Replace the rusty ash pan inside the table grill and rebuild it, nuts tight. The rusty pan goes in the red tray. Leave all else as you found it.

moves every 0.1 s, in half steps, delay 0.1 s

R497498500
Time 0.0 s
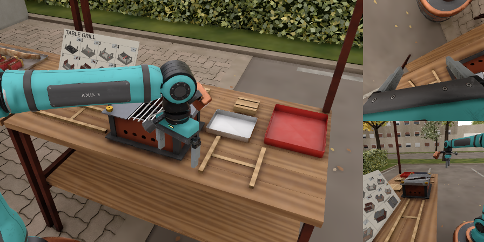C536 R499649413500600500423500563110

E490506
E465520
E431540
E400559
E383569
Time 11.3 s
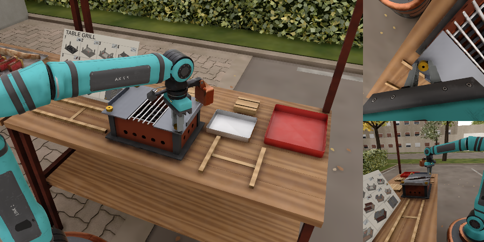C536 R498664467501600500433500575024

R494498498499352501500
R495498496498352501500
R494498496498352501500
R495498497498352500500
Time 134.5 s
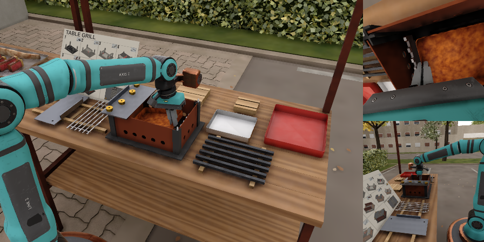C536 R494680493517598492410518540003

hold
hold
R508478493500500497500
R517456489498500494500
R525430487494500487500
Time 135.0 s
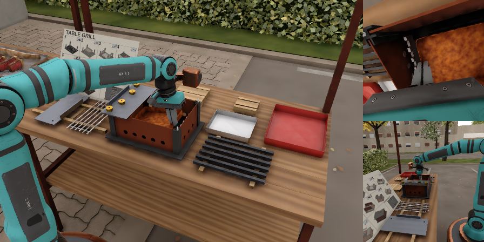C536 R495679492517598492410519539003

R529414486493500481500
R535404485492500482500
R544400480493502485500
R558404473498502496500
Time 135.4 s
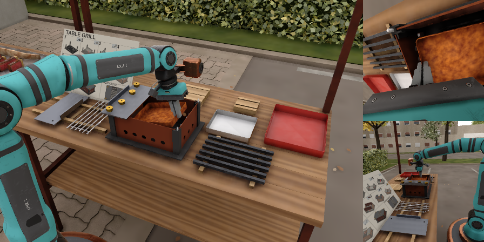C536 R500666490526596489412528538003

R574414465503502507500
R595432457509500520500
R609450450513500529500
R625472447517502536500
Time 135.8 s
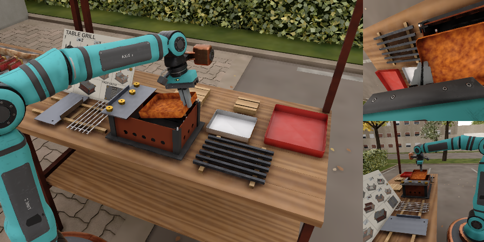C536 R512653485522597490411524539003

R638486449517506536500
R649496459517518531500
R660502472511532521500
R667504487508544512500
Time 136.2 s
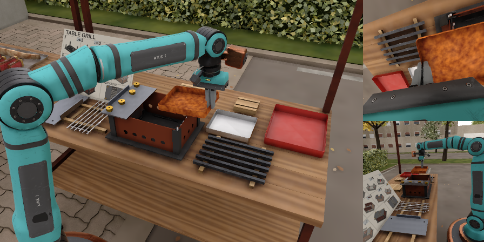C536 R533651478503600499411503545003

R671508499503552505500
R671512506501558502500
R670518510500566500500
R666534516499576498500
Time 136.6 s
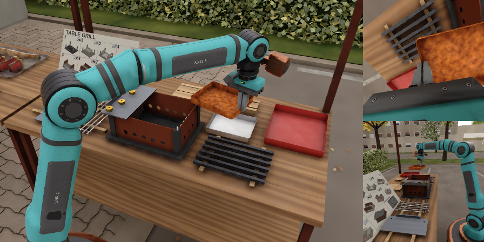C536 R561653477499600501427499569003

R660552524499588499500
R650572532498602499500
R641588539500612500500
R630596542500614500500
